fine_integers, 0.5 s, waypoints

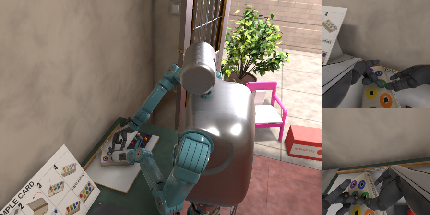R 511 -118 58, 0 76 -64, 89 -30 -35, 28, tips 15 17 124, 15 77 125, 6 44 75. L 490 -77 57, 40 -65 -64, -85 -52 0, 0, tips 52 -86 91, 18 -42 122, 6 -44 74. Base. Camera -14 894 1117, 22 -79 -58, -96 -28 1
51073,-11832,5766,-20014,-12073,-5639,2801,1492,1722,12418,1496,7691,12550,628,4355,7480,48995,-7667,5661,22004,-12402,10267,0,5179,-8629,9102,1832,-4210,12154,617,-4373,7432,0,0,0

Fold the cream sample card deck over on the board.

50884,-12271,5224,-20000,-12085,-5631,2765,1510,1718,12415,1418,7670,12539,643,4362,7452,49056,-7251,6470,22192,-12568,9945,0,2189,-4533,8143,1910,-3807,12015,638,-4368,7512,-75,-25,-5
